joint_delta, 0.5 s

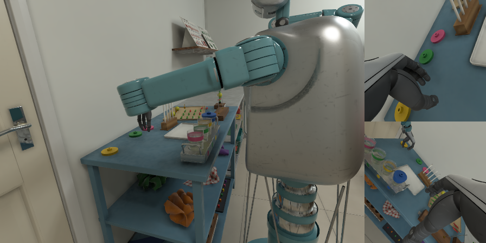R joints 59 132 -29 137 136 -53 -15, 301 -342 331, 0 0 -100, 87 50 0, 96, tips 15 -12 123, 21 106 124, 4 106 125. L joints 83 33 -81 85 53 -60 43, 629 139 94, 0 0 -100, -97 26 0, 35, tips 15 -22 124, 21 -71 125, 5 -72 126. Torso joints 272. Base. Camera -103 705 378, 63 -72 -28, -76 -64 -7

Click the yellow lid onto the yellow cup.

Rt500500500 L482488532272552581375501t500500500i500499500m500500500 B500500500
